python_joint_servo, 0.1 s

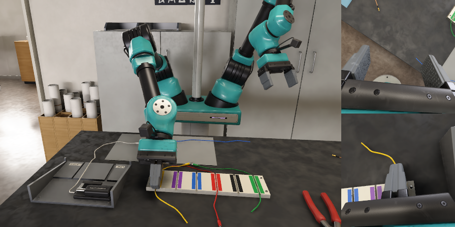R joints -8 64 74 -109 18 -81, 914 -73 33, 74 3 -67, 4 -100 -1, 0. L joints -2 12 116 109 -36 78, 537 294 202, 54 28 -79, 46 -89 0, 94. Camera 1425 28 395, -93 -12 -34, -13 99 0
right.servo_j([-0.136, 1.115, 1.298, -1.899, 0.318, -1.414])
right.gripper.move(0.000)
left.servo_j([-0.038, 0.213, 2.017, 1.907, -0.627, 1.356])
left.gripper.move(0.094)

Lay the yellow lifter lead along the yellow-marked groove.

right.servo_j([-0.140, 1.158, 1.221, -1.819, 0.318, -1.491])
right.gripper.move(0.015)
left.servo_j([-0.038, 0.213, 2.017, 1.908, -0.626, 1.355])
